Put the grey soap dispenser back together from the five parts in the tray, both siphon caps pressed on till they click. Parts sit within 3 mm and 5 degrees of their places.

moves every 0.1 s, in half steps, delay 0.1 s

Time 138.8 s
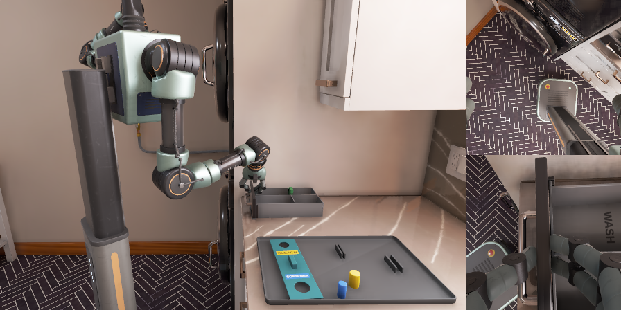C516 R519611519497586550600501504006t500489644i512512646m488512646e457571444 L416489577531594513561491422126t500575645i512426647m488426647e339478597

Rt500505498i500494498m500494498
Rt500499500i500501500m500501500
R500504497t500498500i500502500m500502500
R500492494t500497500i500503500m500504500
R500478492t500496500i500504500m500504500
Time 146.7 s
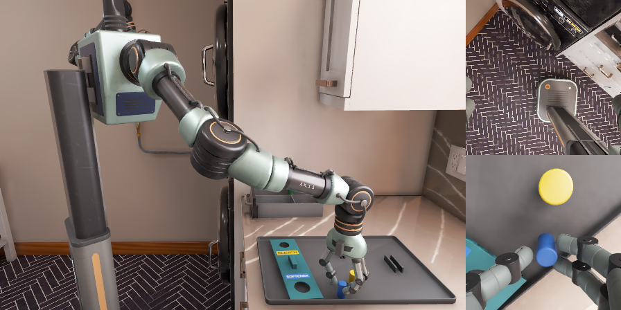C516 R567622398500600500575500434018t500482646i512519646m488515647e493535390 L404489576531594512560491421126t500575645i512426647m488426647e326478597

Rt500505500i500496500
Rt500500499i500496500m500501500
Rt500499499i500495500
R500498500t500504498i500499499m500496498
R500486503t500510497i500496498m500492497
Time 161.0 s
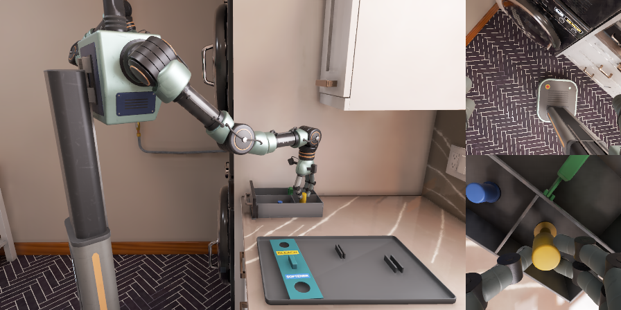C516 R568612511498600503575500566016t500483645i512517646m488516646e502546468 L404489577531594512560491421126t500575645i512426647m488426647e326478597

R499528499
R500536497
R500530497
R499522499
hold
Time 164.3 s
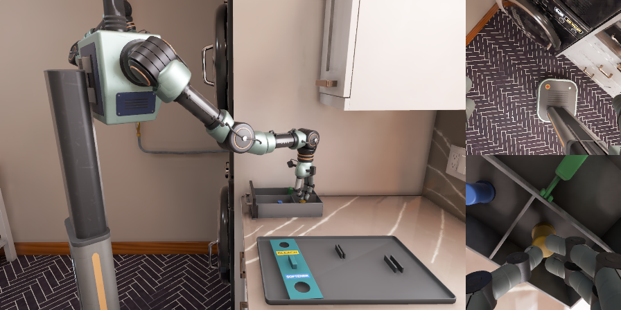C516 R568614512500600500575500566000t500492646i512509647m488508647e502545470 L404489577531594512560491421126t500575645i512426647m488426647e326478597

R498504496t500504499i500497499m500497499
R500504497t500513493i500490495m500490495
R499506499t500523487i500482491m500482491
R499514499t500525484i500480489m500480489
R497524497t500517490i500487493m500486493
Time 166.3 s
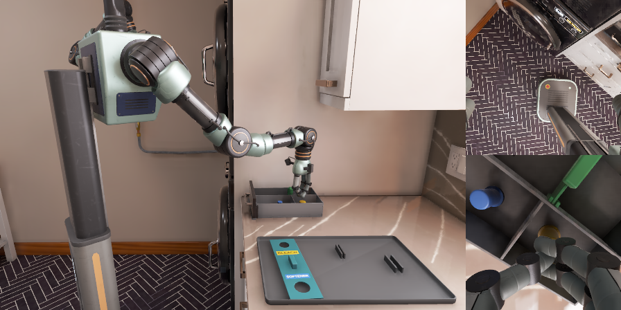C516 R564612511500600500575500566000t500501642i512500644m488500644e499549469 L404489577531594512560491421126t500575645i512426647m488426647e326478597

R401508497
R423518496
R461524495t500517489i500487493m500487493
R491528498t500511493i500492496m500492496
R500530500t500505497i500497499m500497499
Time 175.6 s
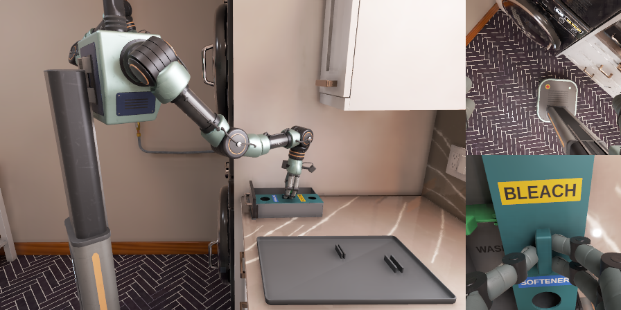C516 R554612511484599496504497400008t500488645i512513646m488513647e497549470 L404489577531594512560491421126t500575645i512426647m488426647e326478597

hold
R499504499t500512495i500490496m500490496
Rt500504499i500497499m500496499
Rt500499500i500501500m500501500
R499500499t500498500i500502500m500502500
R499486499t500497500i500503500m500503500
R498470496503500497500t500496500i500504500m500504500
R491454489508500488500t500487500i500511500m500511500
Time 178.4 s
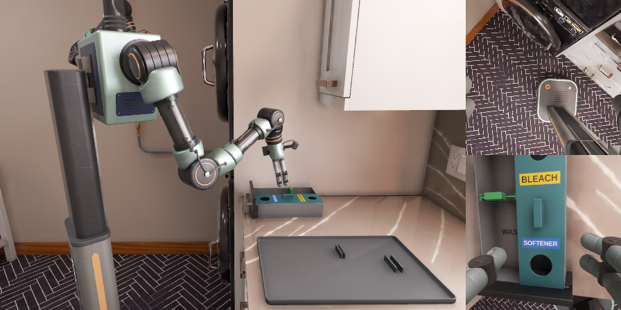C516 R544591504520596520507519402069t500456646i512543647m488542647e475567448 L404489577531594512560491421126t500575645i512426647m488426647e326478597

done
